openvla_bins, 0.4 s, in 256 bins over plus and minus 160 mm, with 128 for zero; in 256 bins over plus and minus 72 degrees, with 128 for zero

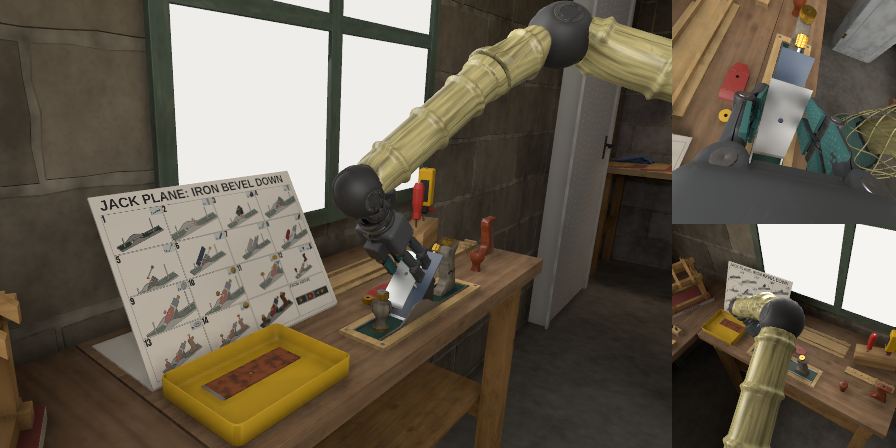R 138 77 952, 44 56 70, 76 17 -62, 49. Base. Camera 426, 3 -97 -26

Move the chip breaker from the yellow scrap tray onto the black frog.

135 136 138 128 128 128 90 128 128 128
